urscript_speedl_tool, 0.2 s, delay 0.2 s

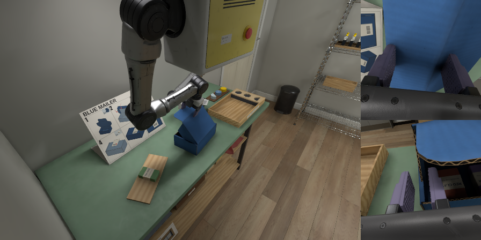R 87 644 957, 78 25 -57, -58 -1 -81, 24. L 44 575 859, -23 96 16, 78 28 -55, 70. Base. Camera 768, -1 60 80, 100 1 0

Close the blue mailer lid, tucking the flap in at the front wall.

speedl(in_tool([0.079, -0.106, -0.011, -0.62, -0.65, 0.52]), a=5) # right
rq_move(255) # right
speedl(in_tool([0.000, 0.000, 0.000, 0.00, 0.00, 0.00]), a=5) # left
rq_move(67) # left
set_base([0.000, 0.000, 0.00])
